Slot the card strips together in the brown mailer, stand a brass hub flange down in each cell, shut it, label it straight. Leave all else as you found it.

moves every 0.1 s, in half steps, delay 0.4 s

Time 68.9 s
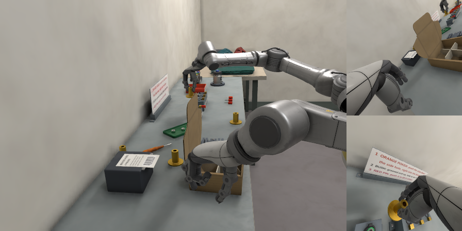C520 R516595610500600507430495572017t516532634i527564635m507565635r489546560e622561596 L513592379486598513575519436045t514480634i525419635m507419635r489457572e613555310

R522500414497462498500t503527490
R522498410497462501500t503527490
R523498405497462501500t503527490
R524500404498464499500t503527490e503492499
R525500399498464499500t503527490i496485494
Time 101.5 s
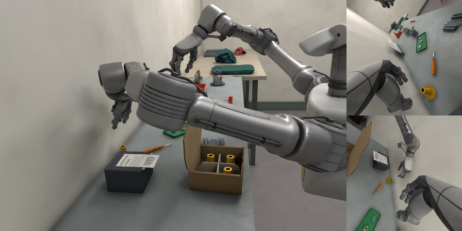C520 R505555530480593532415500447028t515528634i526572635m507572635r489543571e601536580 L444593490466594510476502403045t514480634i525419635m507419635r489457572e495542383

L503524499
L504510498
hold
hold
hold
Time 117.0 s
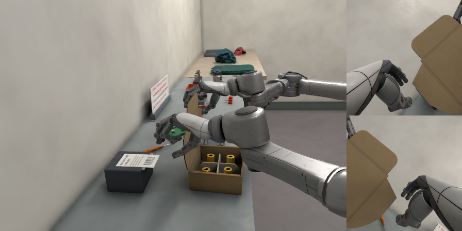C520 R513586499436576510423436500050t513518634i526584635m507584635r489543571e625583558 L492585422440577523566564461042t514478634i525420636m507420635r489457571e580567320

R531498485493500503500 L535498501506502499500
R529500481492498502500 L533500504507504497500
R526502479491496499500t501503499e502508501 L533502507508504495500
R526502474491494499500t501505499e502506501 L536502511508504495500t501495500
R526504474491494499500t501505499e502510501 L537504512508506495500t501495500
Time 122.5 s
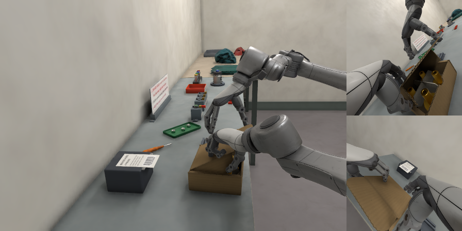C520 R540593468511598484401510494104t509490633i525613635m507613635r489613631e618558547 L529605433473591533558542430054t513484634i526413635m507415635r489457571e585561315

R475504436499514468500
R483510441498512477500 Li498508500
R498522456500508493500
R513528475503506509500e498504499 L501494498
R524530489507504526500 L495486497
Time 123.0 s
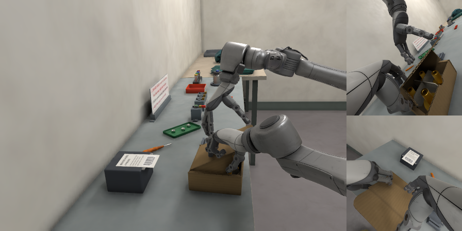C520 R538591458538590478409541507104t509490633i525613635m507613635r489613631e608553530 L529605433473591533558542430054t513484634i526414635m507415635r489457571e585561315

R528532497509504534500 L479482496497500498500
R529536500509504537500 L460488500493498493500i501496500
R524538499509506537500m499499501 L440504509488496485500i501494500
R522540500511506535500 L421518516484496480500i501494500e467438584
R520540499512504534500 L424528518481496481500
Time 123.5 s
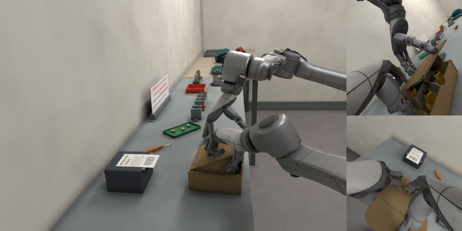C520 R539598449533592478408536514104t509490633i525613635m507613635r489613631e604553523 L527604432474591532558542430050t513484634i524421635m507415635r489457571e585560315

R520538499511504535500t500501500 L441530517484494485500
R519534500511504535500 L466534512489496491500
R516528498512504534500 L490534505
R514522497513504535500 L503530502
R516524498512504536500 L508524503
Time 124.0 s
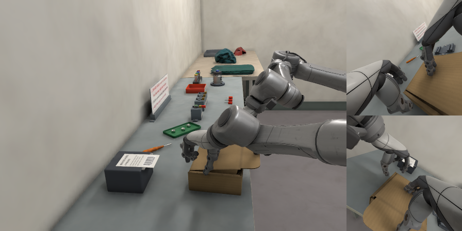C520 R543608448500599488402502521104t509489633i525613635m506613636r489613631e607556531 L510608435488597520565523427054t513484634i525415635m507414635r489457571e580547330

R514522500510504533500e487528487 L507518504
R512520500507504526500e489522488
R507514500505502518500
Rt499496498
Rt500497499
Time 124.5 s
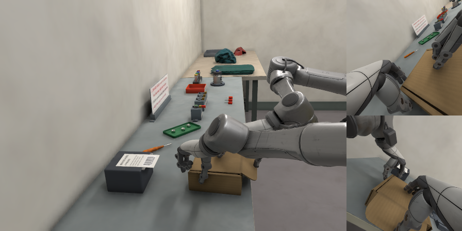C520 R545614448468595498408469523102t509494634i525613635m506612636r489613631e605562530 L508617436490598517566519428054t513484634i525414635m507414635r489457571e576549336

R499510502t500498499
hold
hold
hold
L501500498
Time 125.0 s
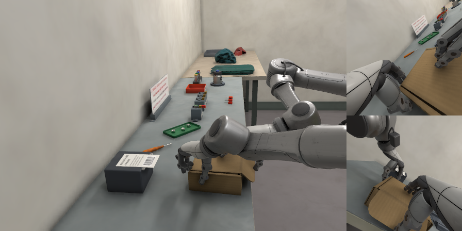C520 R546615448459591501411460523100t510497633i525613635m506612636r489613631e604564528 L508617436490598517566519428054t513484634i525414635m507414635r489457571e576550336

hold
hold
hold
hold
hold
hold
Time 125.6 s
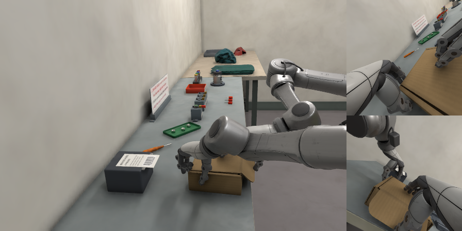C520 R546615448459591501411460522099t510498633i525613635m506612636r489613631e604564528 L508617436490598517566519428054t513484634i525414635m507414635r489457571e576550336

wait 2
R493506503500502504500 L504498500
R488506504501502506500 L507498500
R484506506503500507500t500498500 L508498498
R484502506503500507500 L509500497
R483498508 L508500498
R480496509500502500500 L508498498
R478492508498500496500 L507498500i501503500
R480486509498500496500 Li501505500
R483478508497500493500 L506498502500500500500
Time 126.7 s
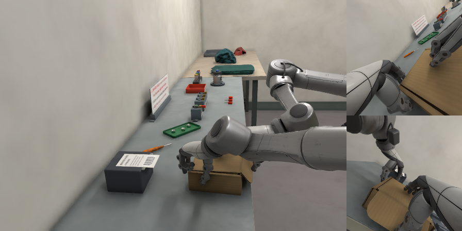C520 R544615449456590502412457522104t509493633i525613635m506612636r489613631e604565528 L509617435490598517566519428054t513484634i525413635m507414635r489457571e576551335

R484472506498500492500e507476504 Li501506500
R487468506498500492500 Li501507500
R490468505499500494500 Li501508500
R491470506501500503500
R491472506502502508500 Li501509499
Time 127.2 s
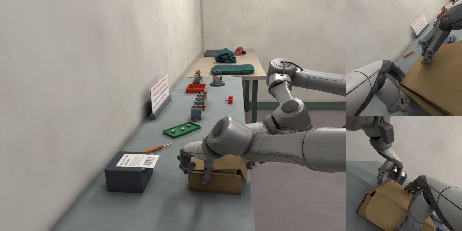C520 R539613450461592500410462523104t509491632i525613635m506612636r489613631e605564530 L510617435490598517567519428056t513484634i525411635m507414635r489457571e576551334

R491478506502502511500
R492486505503502509500 Li500510499
R495492504503500507500
R498496503t501504501
Li500510499
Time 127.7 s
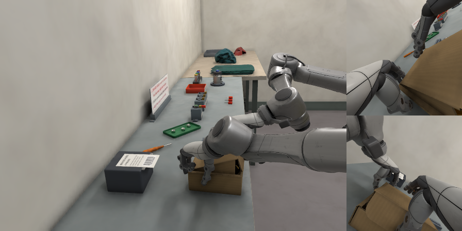C520 R536606451463593500410463523104t509491632i525613635m506612636r489613631e606558530 L510617435490598517567519428055t513484634i526411636m507414635r489457571e576551334

hold
hold
hold
hold
hold
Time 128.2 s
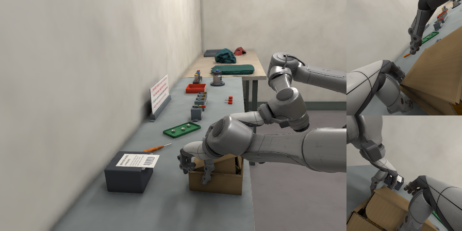C520 R535604451459591501411459522104t509491632i525613635m506612636r489613631e606558530 L510617435490598517567519428054t513484634i525413635m507414635r489457571e576551334

hold
hold
Li501509499
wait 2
Li501508500
hold
Li500508500
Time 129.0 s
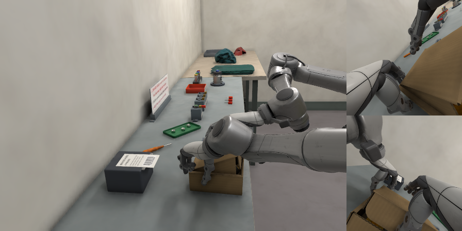C520 R535604451459591501411459522104t509491632i525613635m506612636r489613631e606558530 L510617435490598517567519428054t513484634i525415635m507414635r489457571e576551334

Li500508499
hold
hold
Li500507499
Rt500503501
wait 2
Ri500502500m500495500r500495500 Li500506499
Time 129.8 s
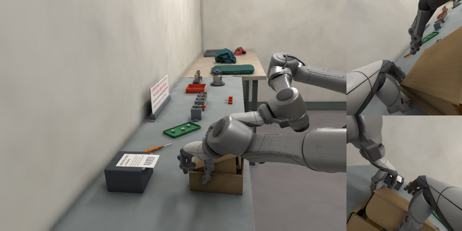C520 R535604451459591501411459522104t509491632i525613635m506612636r489613631e606558530 L510617435490598517567519428053t513484634i526415636m507414635r489457571e576551334

Ri501498501m501484501r500486502
Ri502486504m501484501r500484502
Rm501484500r500485501
Ri501489503m500486499r500485500
Ri500498500m500487499r500485499
Ri500499500m499488499r500486498
Ri500497500m500492500
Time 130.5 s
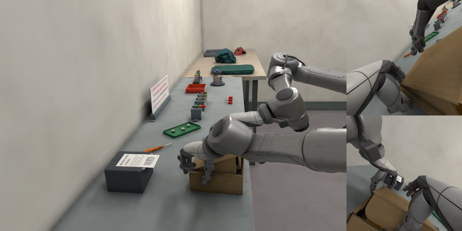C520 R535604451459591501411459522094t509490632i527605637m507597637r489599633e606558530 L510617435490598517567519428054t513484634i525415635m507414635r489457571e576551334

Ri499494501m500495500
Ri499495500m500498500r500499500 Li501506499
Ri500496500
hold
Ri500496500
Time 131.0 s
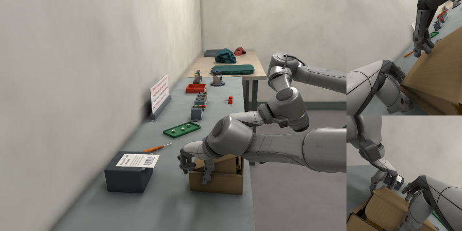C520 R535604451459591502411459522081t509490632i527596638m507579636r489579631e606558530 L510617435490598517567519428054t513484634i525415635m507414635r489457571e576551334

R499498502498500496500 Li500505500
R496500502497500491500i499496500
R495502504495498485500i499497499
R493502503494496480500
R493500503495496482500i500498499e503490502
R498500503496496488500i500496499
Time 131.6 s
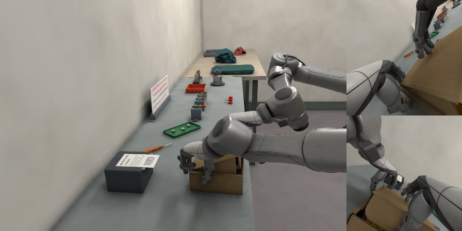C520 R535604451461592501410462522077t509490632i526588639m507578636r489578631e606558530 L510617435490598517567519428054t513484634i526415635m507414635r489457571e576551334

Ri500495499
R502502501499500497500i500495499m500499501
Ri500496498m500498501
hold
Rm500497502
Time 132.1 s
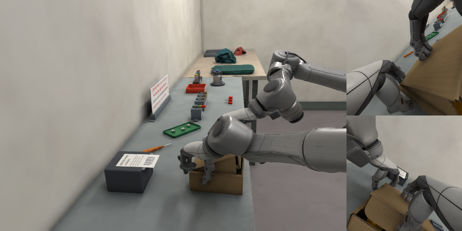C520 R534605451474596496405475521075t509490632i525583637m506578635r489578631e607556531 L510617435490598517567519428054t513484634i525414635m507414635r489457571e576551334

R497506501
R494510501501498498500
R496516500503496495500 Li501506500
R499520497504496493500m500502499
R502520497501496491500m500505499
R502518497500496488500m501506499 L503500502
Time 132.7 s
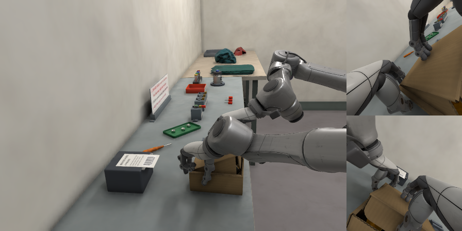C520 R533604451473596496406475521072t509489632i525578635m506577636r489578631e607556530 L510617435490598517567519428054t513484634i525414635m507414635r489457571e576551334

R501512498499496490500m502506502
Ri499499501m502501503
Ri500497501m501494502
hold
Ri500499500m499494500 Li501505499
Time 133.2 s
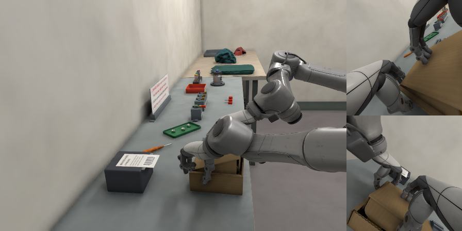C520 R533607451477597499404478518074t509489632i525579635m506579633r489578631e606556529 L510617435490598517567519428054t513484634i526415636m507414635r489457571e576551334

R506512499500500493500i500499500m498491500
R509512497501500491500i501499499m497489499
R512510496502500489500i501498499m497489499 Li500505499
R514508497m498487498
R516506498503500492500m500486496
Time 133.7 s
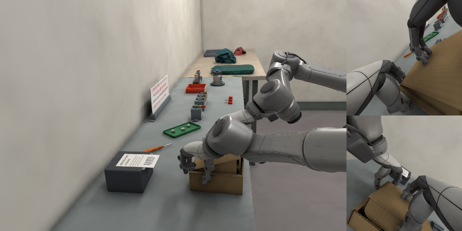C520 R533607451477597498404478517076t509488632i525578636m507581635r489578631e606556529 L510617435490598517567519428054t513484634i526415636m507414635r489457571e576551334

R516504498
Ri499501501 Li500504500
R507502500
Rm500496499
Li500503500
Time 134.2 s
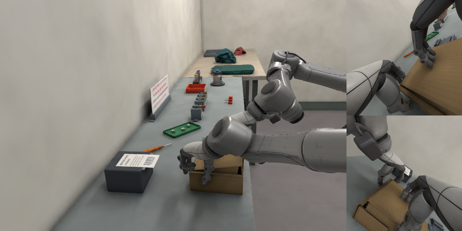C520 R535608450482598501403482516068t509492633i526576635m505575635r489578631e606555528 L510617435490598517567519428053t513484634i526416635m507414635r489457571e576551334

R504502500499500497500
R504504500500500493500
R503508499501500487500 Li500503500
R503512499500500478500
R503516499497498475500 Li501502500
R503514499497498479500i501499499e494500487
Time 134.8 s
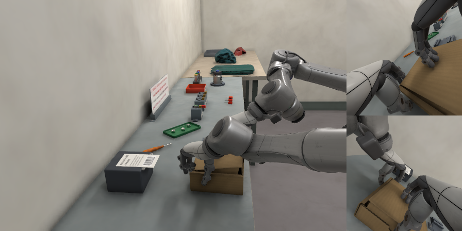C520 R536608450483599501403483516065t509494633i525577636m505571633r489578631e606555528 L510617435490598517567519428053t513484634i525415635m507414635r489457571e576551334

R502510501498500484500i501498499
R504512500i502497499
Ri501495500
Ri501494501
Ri500493501 Li500502500
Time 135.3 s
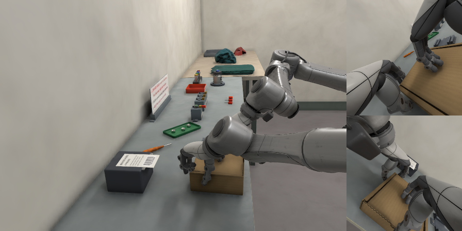C520 R537611449500600500401500516064t509494633i524579635m505569633r489578631e605554525 L510617435490598517567519428053t513484634i526415635m507414635r489457571e576551334

R506510499 Lt500498500i500501500m500502500
R506504499i499493500 L500490500t501495500m500505500
R507492500 L497478498t501492500i500501500m500508500
R511472505i498494499 L495460492t501494500i500501500m500505500
R517448514499500497500i499501499 L495444485t501496500i500499500m500505500e516456505
